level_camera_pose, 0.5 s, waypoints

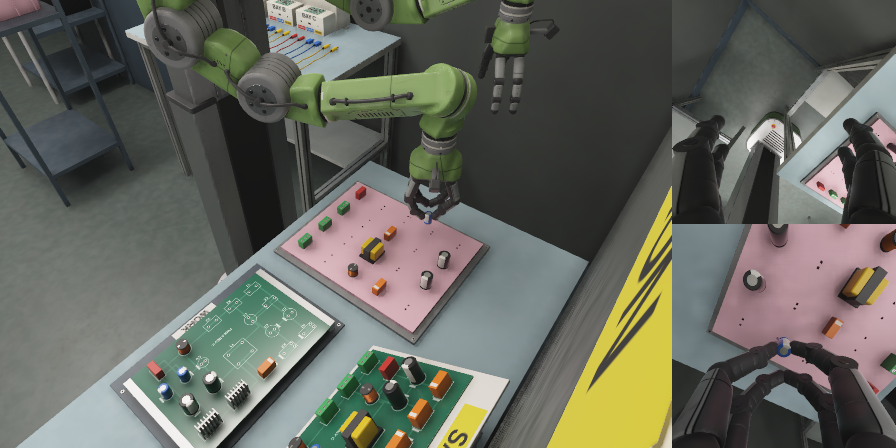R 165 617 650, 1 100 0, -99 1 16, 9, tips 18 -12 145, 18 13 146, -18 4 145, -18 -5 145. L 330 491 882, 0 100 0, -5 0 -100, 126, tips 18 74 147, 18 -74 147, -18 -74 147, -18 74 147. Base. Camera 682, -2 71 70, 100 3 0
R541654413501600500401501516009t500500500i500500500m500500500r500500500 L582623470500600500495500400126t500500500i500500500m500500500r500500500 B500500500

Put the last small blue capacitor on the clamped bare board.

R503651386500600500401500516000t500532480i500455467m500460466r500540466
